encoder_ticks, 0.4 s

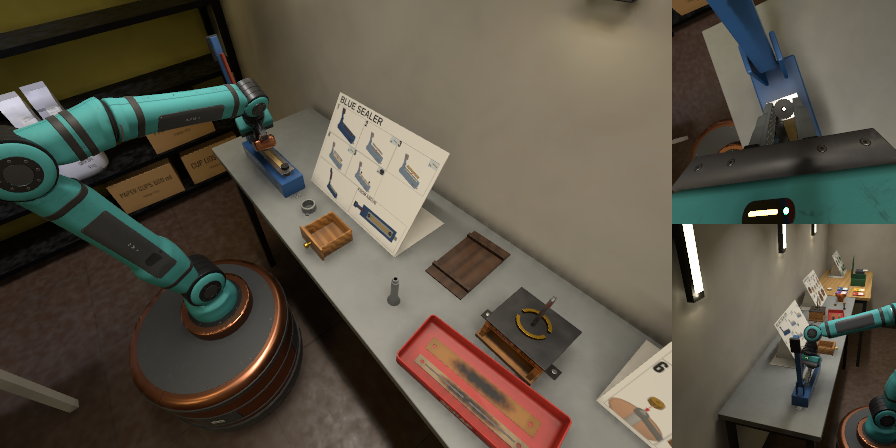R joints 4 -18 124 30 65 101, 505 70 99, 22 44 -87, 90 -43 1, 25. Base. Camera -87 -796 710, 50 46 -74, 60 -80 -9
2095,1841,3459,2393,2792,3194,25,0,0,2048

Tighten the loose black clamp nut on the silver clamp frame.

1991,1772,3506,2178,2589,3839,0,0,0,2048
